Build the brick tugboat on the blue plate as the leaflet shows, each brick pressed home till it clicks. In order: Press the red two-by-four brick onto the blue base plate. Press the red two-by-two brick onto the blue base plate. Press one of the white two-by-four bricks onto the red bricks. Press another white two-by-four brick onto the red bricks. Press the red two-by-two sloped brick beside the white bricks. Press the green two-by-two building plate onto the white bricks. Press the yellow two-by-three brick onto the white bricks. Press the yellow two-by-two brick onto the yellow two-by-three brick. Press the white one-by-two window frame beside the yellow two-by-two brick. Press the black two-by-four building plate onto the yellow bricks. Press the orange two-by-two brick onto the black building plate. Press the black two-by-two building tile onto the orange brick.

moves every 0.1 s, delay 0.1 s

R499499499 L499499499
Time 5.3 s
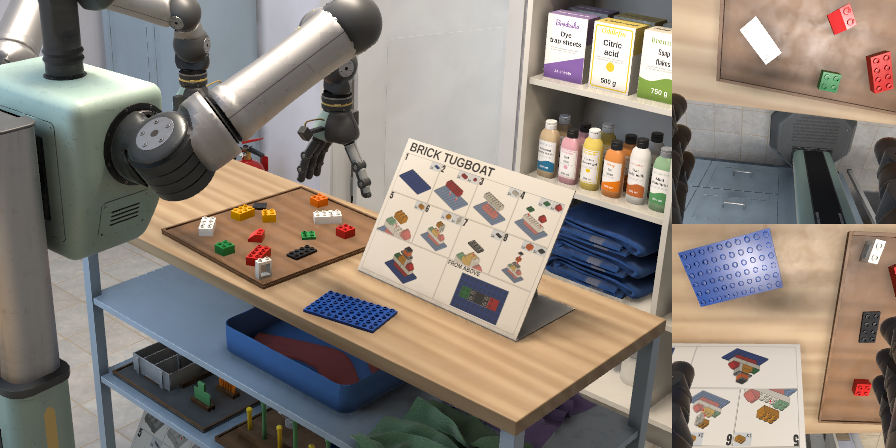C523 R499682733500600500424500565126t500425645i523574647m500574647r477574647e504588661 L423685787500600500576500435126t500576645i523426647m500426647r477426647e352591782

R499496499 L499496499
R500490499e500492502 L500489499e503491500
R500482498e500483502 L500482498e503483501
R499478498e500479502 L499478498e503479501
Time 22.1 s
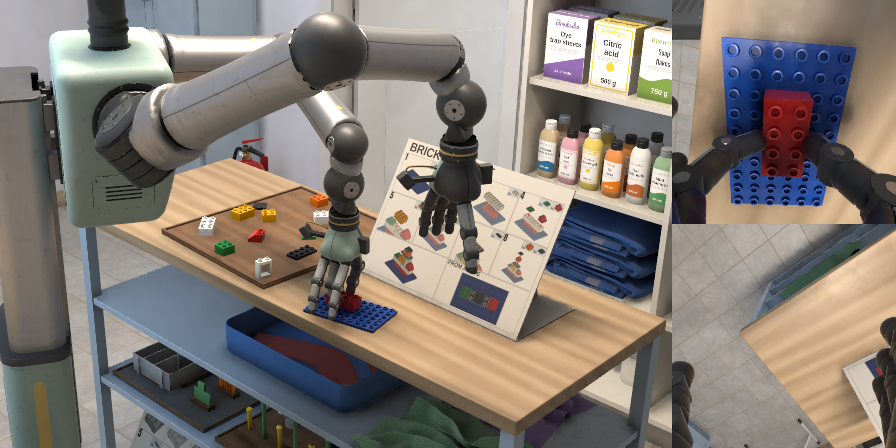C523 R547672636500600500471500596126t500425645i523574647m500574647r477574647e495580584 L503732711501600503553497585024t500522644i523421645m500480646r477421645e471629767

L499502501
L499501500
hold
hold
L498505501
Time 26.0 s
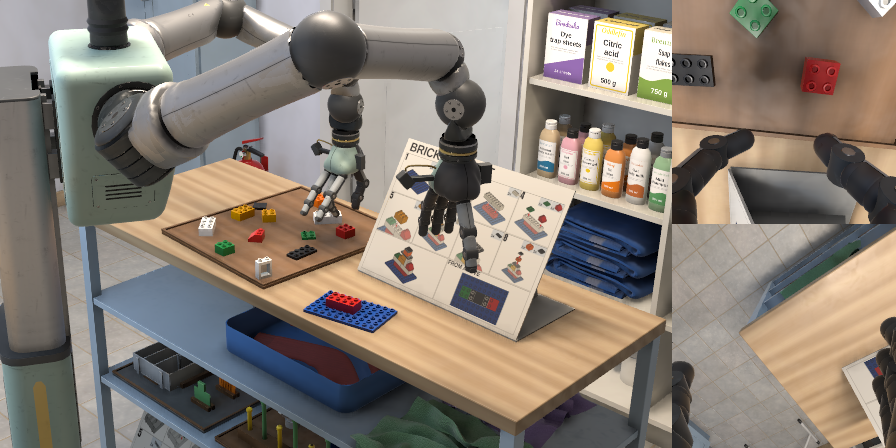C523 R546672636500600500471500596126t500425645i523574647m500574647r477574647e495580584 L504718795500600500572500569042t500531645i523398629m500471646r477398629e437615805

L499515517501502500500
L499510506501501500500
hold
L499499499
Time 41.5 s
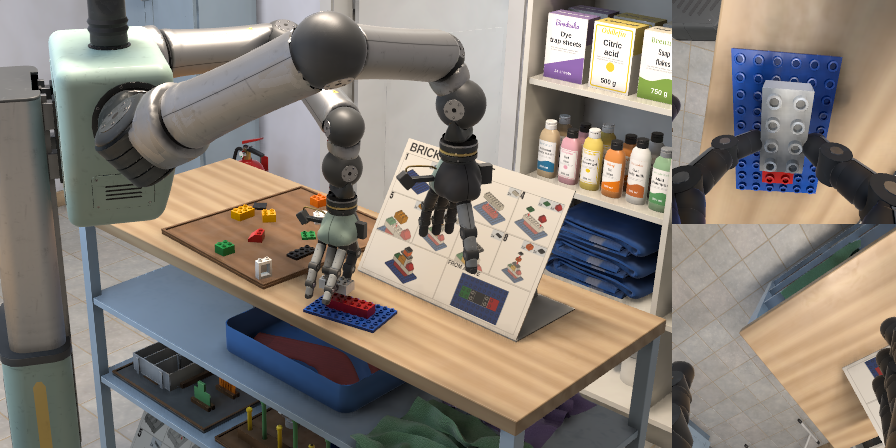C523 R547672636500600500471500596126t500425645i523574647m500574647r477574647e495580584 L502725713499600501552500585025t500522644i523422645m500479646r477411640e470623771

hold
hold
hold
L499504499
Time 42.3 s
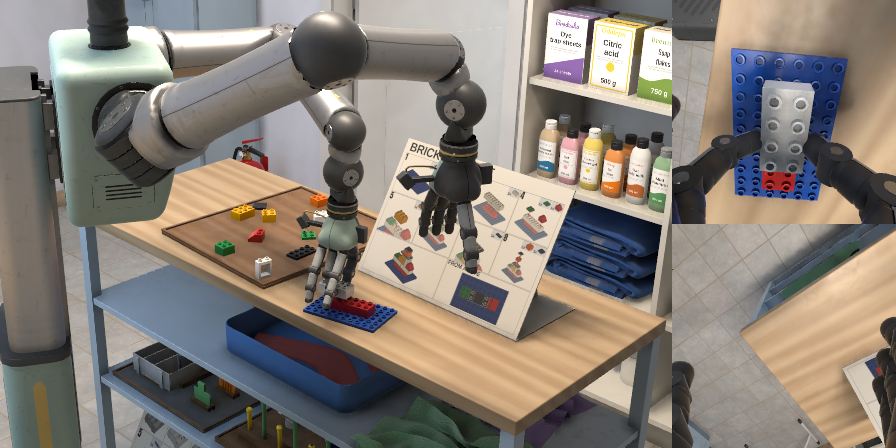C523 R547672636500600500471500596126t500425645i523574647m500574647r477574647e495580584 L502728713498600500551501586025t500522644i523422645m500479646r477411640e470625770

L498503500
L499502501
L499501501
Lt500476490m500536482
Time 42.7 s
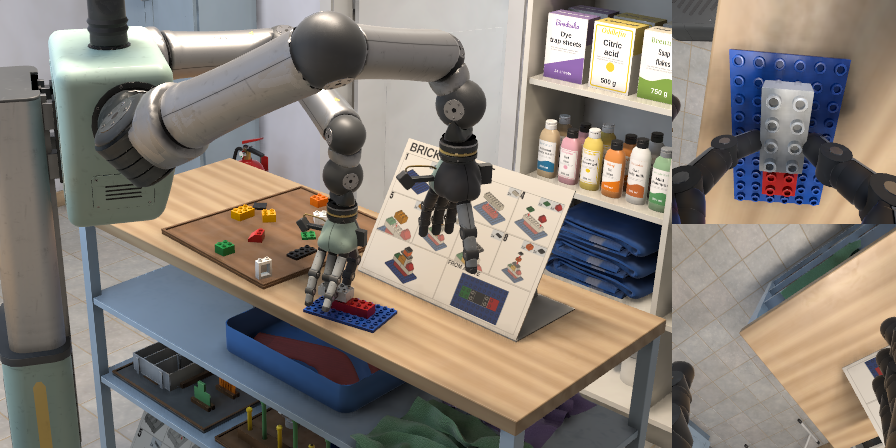C523 R546672636500600500471500596126t500425645i523574647m500574647r477574647e495580584 L502729713498600500551501586025t500521644i523422645m500479646r477411640e470626770

Lm500537481
L499500501
L498498501
L498497501
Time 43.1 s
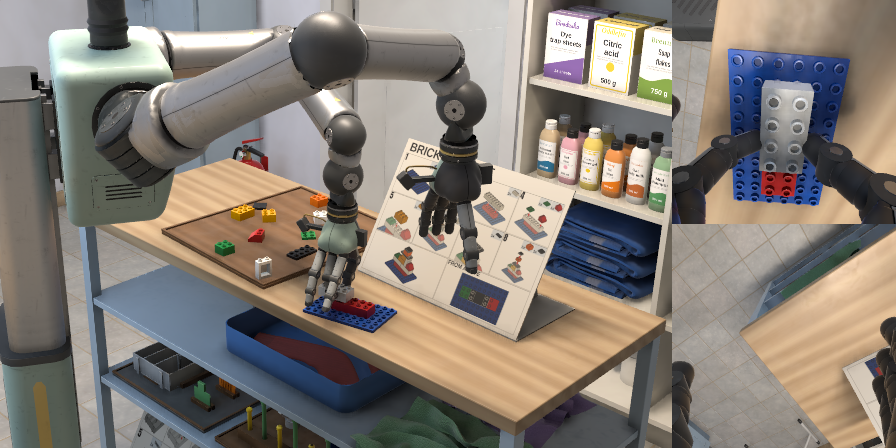C523 R547672636499600500471500596126t500425645i523574647m500574647r477574647e495580584 L501729713498600500551501586025t500521644i523422645m500479646r477411640e470626770

L499496501
hold
L499500501
L499503500
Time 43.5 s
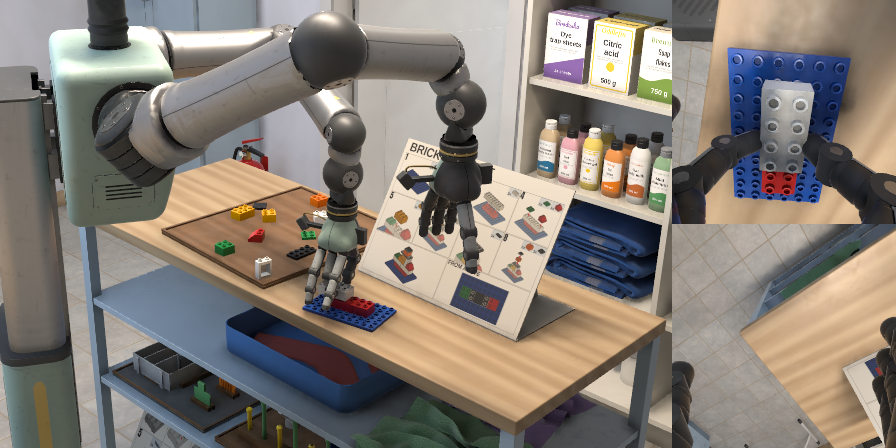C523 R547672636500600500471500596126t500425645i523574647m500574647r477574647e495580584 L502729713498600500551501586025t500521644i523422645m500479646r477411640e470625770

hold
hold
L499503501
L498507502
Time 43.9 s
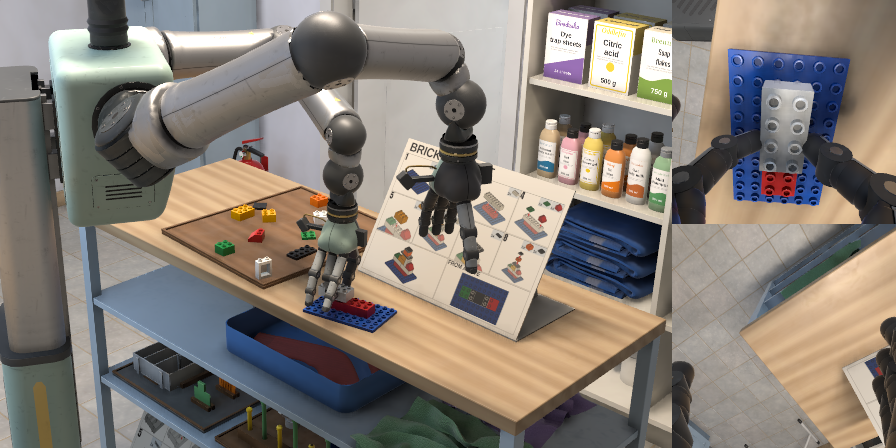C523 R547672636500600500471500596126t500425645i523574647m500574647r477574647e495580584 L502729713498600500551501586025t500521644i523422645m500479646r477411640e470626770

L498509502
L497511502
L497511502
L497511502
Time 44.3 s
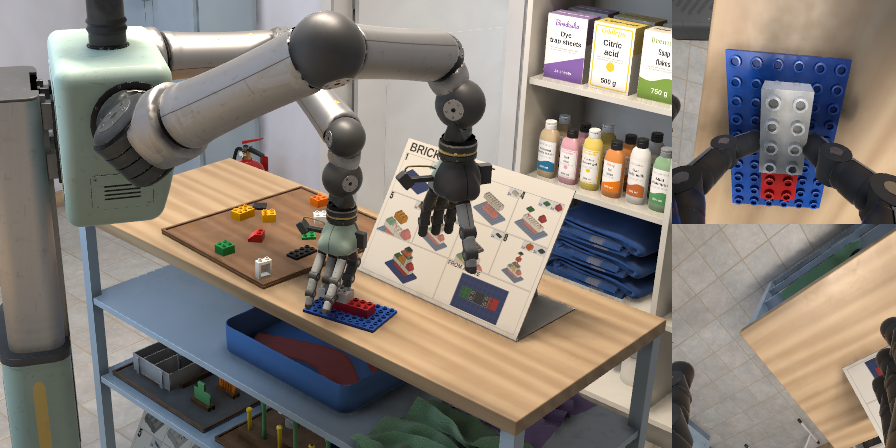C523 R546672636500600500471500596126t500425645i523574647m500574647r477574647e496580584 L502731713499600500552500586024t500521644i523422645m500479646r477411640e470627770

Lt500475489m500539480
Lt500474488m500540479
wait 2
L498507501t500486495m500522492
L498503501t500500501m500501500
L498502501t500501500m500500501
L499500500t500501500
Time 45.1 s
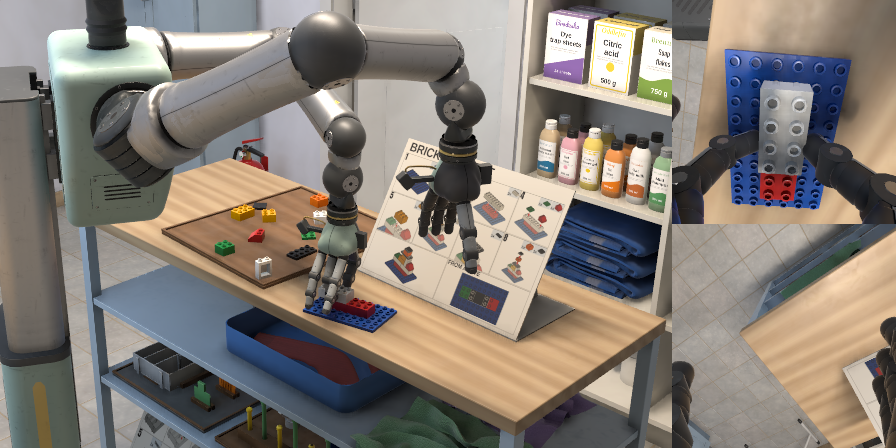C523 R547672636500600500471500596126t500425645i523574647m500574647r477574647e496580584 L502730713498600500552501586027t500522644i523422645m500477646r477411640e470627770

L499498500m500501500
L498496500t500501500m500501499
L498493500t500505500i500498499m500497499r500499499
L498488502t500507500i500487493m500495499r500493495e500490501
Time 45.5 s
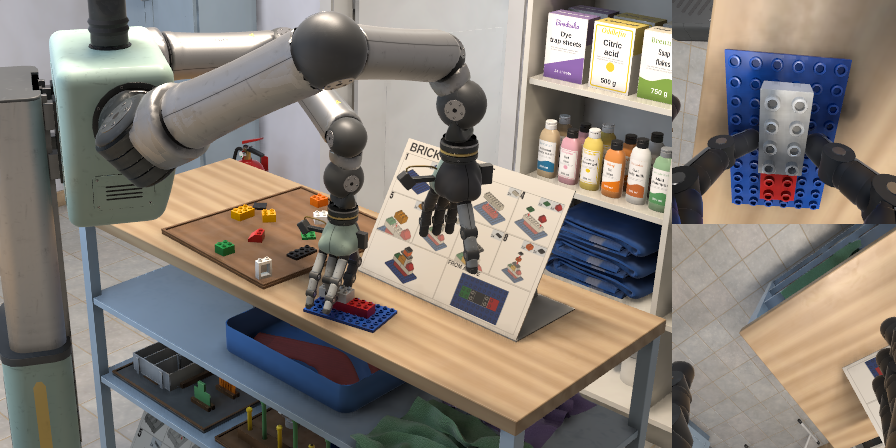C523 R547672636500600500471500596126t500425645i523574647m500574647r477574647e495580584 L502730713498600500551501586030t500524644i523422645m500476646r477411640e470626770

L498483508t500507500i500483491m500495500
L498480516500499500500t500504501i500484490r500492494
L496482530500496500500i500488491r500494495
L495488544500492500500i500492493
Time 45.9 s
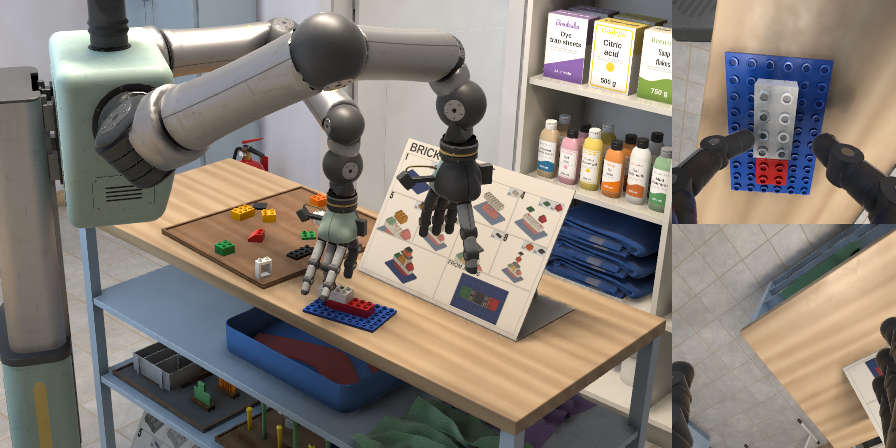C523 R547672636500600500471500596126t500425645i523574647m500574647r477574647e495580584 L501722720499600500549501587041t500530645i523405636m500471646r477403634e466620777

L494494551500490500500i500491492r500496497
L494498553500490500500r500496496
L494499552500490500500i500493494e473496530
L494499551500490500500i500496496r500497497
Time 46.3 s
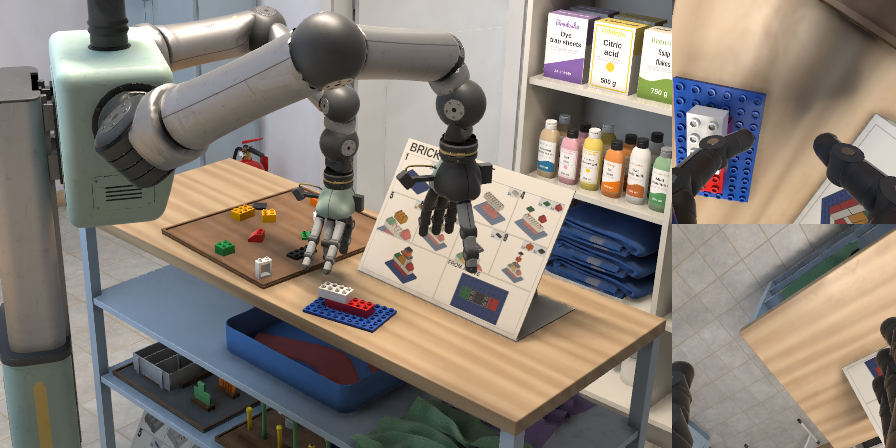C523 R547672636500600500471500596126t500425645i523574647m500574647r477574647e495580584 L499720740499600500537501593042t500531645i523401632m500471646r477400632e454619792

L494499551500490499500
L494499551501490499500i500499499
L495499552501490500500
L494499551500490500500
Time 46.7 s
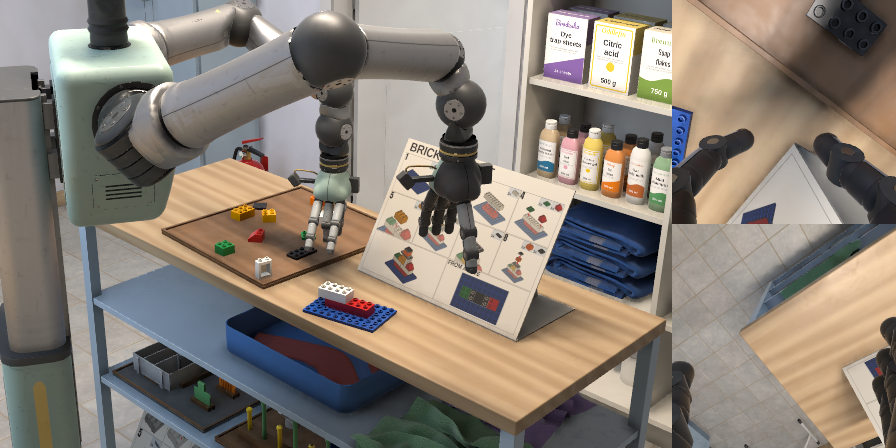C523 R546672636500600500471500596126t500425645i523574647m500574647r477574647e495580584 L497720762499600500523500597042t500530645i523397629m500471646r477398630e441619802

L494499551500490500500e477498514
L495499550501490500500e481496511
L495499550501490500500
L494499551501490500500
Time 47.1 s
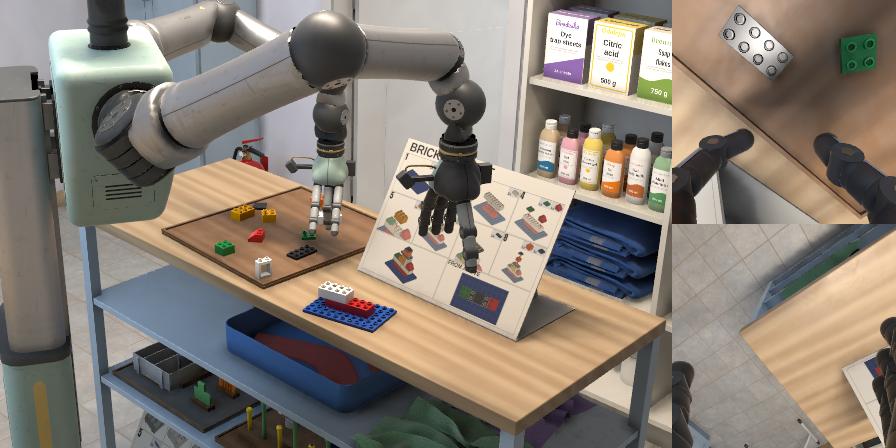C523 R547672636500600500471500596126t500425645i523574647m500574647r477574647e495580584 L495720784499600499508501600042t500530645i523397629m500471646r477398629e431618808

L494499552501490499500
L495499550500491499500
L494501548500491500500
L495503543501491500500
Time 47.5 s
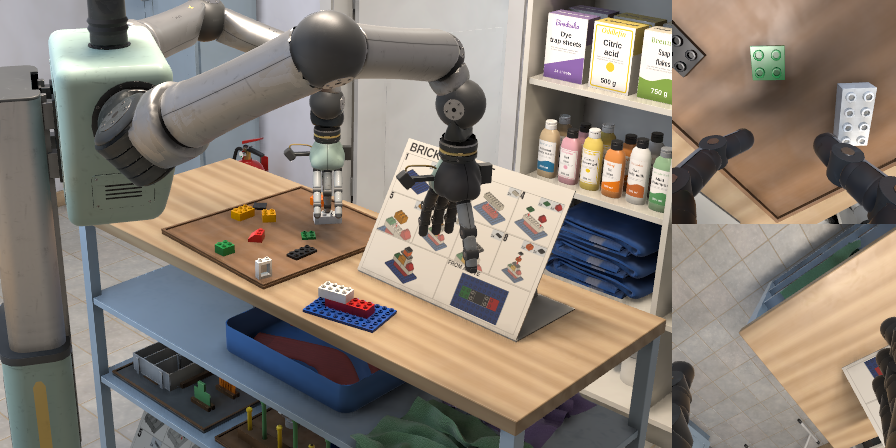C523 R546672636500600500471500596126t500425645i523574647m500574647r477574647e495580584 L492720807500600499493501600042t500530645i523397629m500471646r477398629e424619811

L496506532501493500500
L498507520501496500500
L499505508
hold
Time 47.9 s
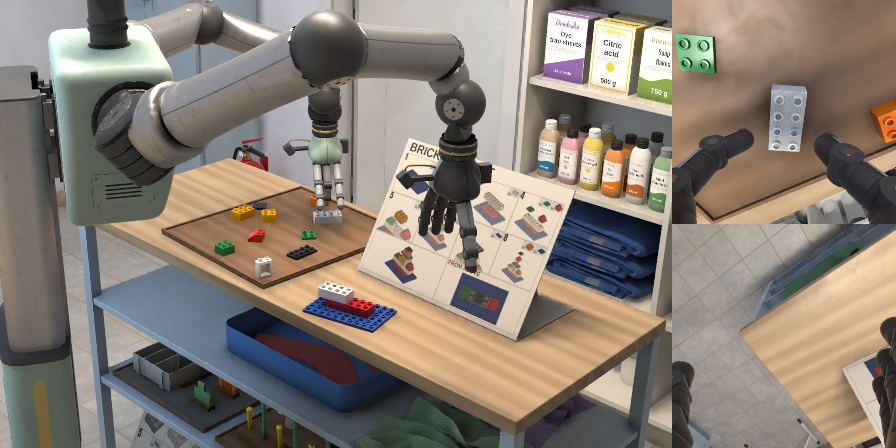C523 R547672636500600500471500596126t500425645i523574647m500574647r477574647e495580584 L491723819500600500484500599042t500530645i523397629m500471646r477398629e424621811

hold
hold
hold
hold
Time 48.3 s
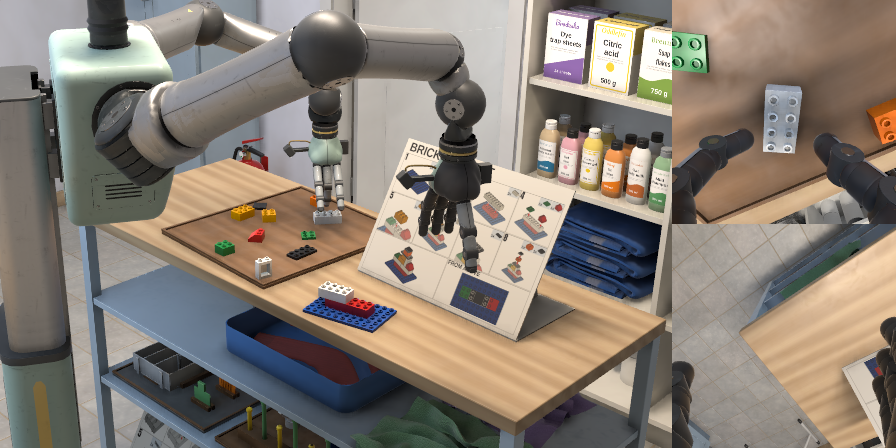C523 R546672636500600500471500596126t500425645i523574647m500574647r477574647e495580584 L491723819500600500485500599042t500530645i523397629m500471646r477398629e424621811

hold
L499499498
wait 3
Re501501503 L499509499e506502498
L498519498e508508498
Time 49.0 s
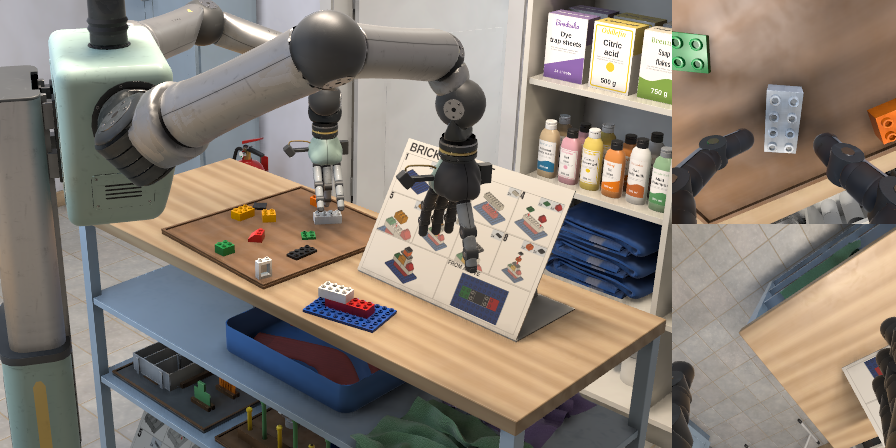C523 R546672636500600500471500596126t500425645i523574647m500574647r477574647e495580584 L491723819500600500485500599042t500530645i523397629m500471646r477398629e425621811

L498522498e509509497
L499519499t500498500m500501501
L499512499500499499500t500495500m500504501
L499506499t500495500m500508500
